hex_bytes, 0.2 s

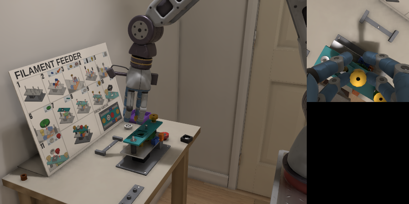R -62 361 785, -17 99 -3, -14 0 99, 14, tips 18 -15 146, 18 15 146, -18 19 148, -18 -19 148. Base. Camera 495, 0 37 93, 100 1 0

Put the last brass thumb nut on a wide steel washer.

8AA5F97E98907F54BFE328008008008008008008007F07EE80080E7FC800800800
